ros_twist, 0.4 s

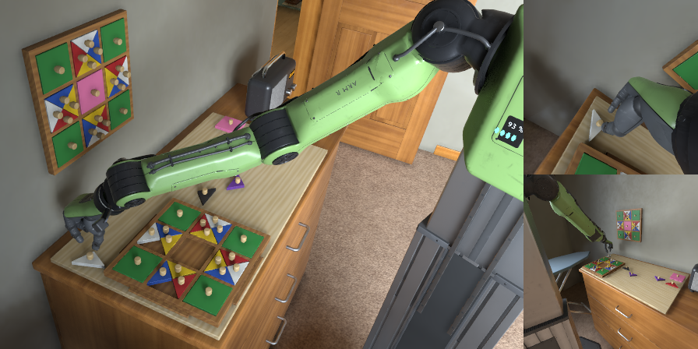R 513 -578 75, -1 -2 -100, 37 -93 2, 12, tips 15 27 125, 15 66 126, 6 43 74, -10 40 66. Base. Camera 780 87 802, -61 -51 -61, -70 70 11

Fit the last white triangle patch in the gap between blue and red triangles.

twist: {linear: {x: 0.000, y: 0.000, z: -0.062}, angular: {x: 0.03, y: 0.00, z: 0.06}}
gripper: {position: 0.012}
thumb: {thumb_x: 0.000, thumb_y: 0.000, thumb_z: 0.000}
index: {index_x: 0.000, index_y: 0.000, index_z: 0.000}
middle: {middle_x: 0.000, middle_y: 0.000, middle_z: 0.000}
ring: {ring_x: 0.000, ring_y: 0.000, ring_z: 0.000}
cmd_vel: {linear: {x: 0.000, y: 0.000}, angular: {z: 0.000}}
